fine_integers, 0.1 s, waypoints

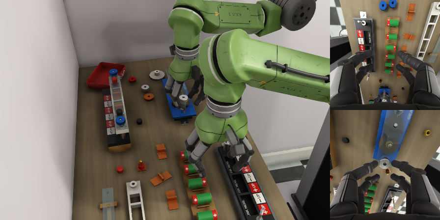R 421 -116 89, 0 0 -100, -96 -29 0, 29, tips 19 -22 146, 18 22 146, -18 21 146, -18 -21 146. L 421 166 150, -1 0 -100, 100 1 -1, 56, tips 18 36 147, 18 -36 147, -18 -36 147, -18 36 147. Base. Camera 587 585 683, -11 -74 -66, -98 17 -3
42059,-11564,8916,-25179,18762,40,2859,1853,-2248,14624,1842,2211,14620,-1842,2099,14641,-1842,-2097,14595,42101,16592,15040,-22131,-22263,81,5562,1842,3573,14666,1842,-3589,14685,-1842,-3588,14686,-1842,3593,14684,0,0,0

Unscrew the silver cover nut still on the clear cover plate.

43644,-11853,8898,-13687,28268,31,2876,1854,-2342,14625,1842,2221,14613,-1842,2177,14684,-1842,-2153,14605,42072,16538,15063,-22129,-22261,84,5630,1842,3638,14686,1842,-3644,14690,-1842,-3643,14690,-1842,3648,14689,-71,28,0
